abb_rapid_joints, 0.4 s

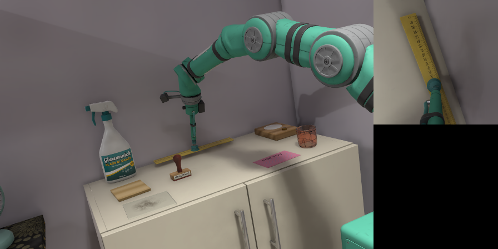R joints 79 49 12 46 -22 64 95, 193 -805 11, 0 -32 -95, -17 -93 31, 0. Torso joints 436. Camera 623 402 403, -32 -92 -22, -91 36 -19
MoveAbsJ [79.2,49.3,12.5,45.5,-21.8,64.0,95.4], vmax, fine, tool0;
g_MoveTo 0.0;
Set_torso [436.4];

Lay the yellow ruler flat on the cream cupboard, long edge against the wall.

MoveAbsJ [79.2,52.0,11.7,43.1,-21.7,63.4,95.6], vmax, fine, tool0;
